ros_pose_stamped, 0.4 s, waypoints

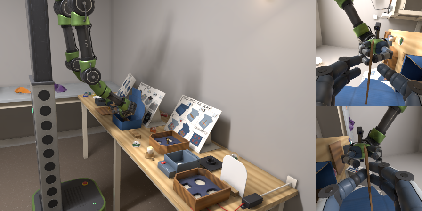R 379 14 177, 0 99 11, 1 -11 99, 0, tips 0 -10 145, 12 5 146, -12 5 147. L 376 72 176, 1 -99 11, -1 -11 -99, 26, tips 0 22 146, 12 -21 147, -12 -21 147. Base. Camera -244 -1605 714, 49 82 -29, 86 -50 6
right_pose: {position: {x: 0.3788, y: 0.0140, z: 0.1772}, orientation: {x: -0.002, y: -0.667, z: -0.745, w: 0.004}}
right_gripper: {position: 0.0000}
right_thumb: {thumb_x: 0.0000, thumb_y: -0.0098, thumb_z: 0.1448}
right_index: {index_x: 0.0115, index_y: 0.0053, index_z: 0.1462}
right_middle: {middle_x: -0.0115, middle_y: 0.0050, middle_z: 0.1465}
left_pose: {position: {x: 0.3763, y: 0.0723, z: 0.1756}, orientation: {x: -0.009, y: 0.666, z: -0.746, w: 0.000}}
left_gripper: {position: 0.0262}
left_thumb: {thumb_x: 0.0000, thumb_y: 0.0223, thumb_z: 0.1456}
left_index: {index_x: 0.0115, index_y: -0.0210, index_z: 0.1471}
left_middle: {middle_x: -0.0115, middle_y: -0.0210, middle_z: 0.1471}
base: {forward: 0.0000, left: 0.0000, turn_left: 0.000}

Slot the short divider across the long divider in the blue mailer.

right_pose: {position: {x: 0.3787, y: 0.0142, z: 0.1773}, orientation: {x: -0.002, y: -0.667, z: -0.745, w: 0.004}}
right_thumb: {thumb_x: 0.0000, thumb_y: 0.0016, thumb_z: 0.1395}
right_index: {index_x: 0.0115, index_y: -0.0043, index_z: 0.1416}
right_middle: {middle_x: -0.0115, middle_y: -0.0045, middle_z: 0.1415}
left_pose: {position: {x: 0.3762, y: 0.0581, z: 0.1764}, orientation: {x: -0.009, y: 0.665, z: -0.746, w: 0.001}}
left_gripper: {position: 0.0099}
left_thumb: {thumb_x: 0.0000, thumb_y: 0.0143, thumb_z: 0.1456}
left_index: {index_x: 0.0115, index_y: -0.0115, index_z: 0.1471}
left_middle: {middle_x: -0.0115, middle_y: -0.0115, middle_z: 0.1471}
base: {forward: 0.0001, left: 0.0000, turn_left: 0.000}
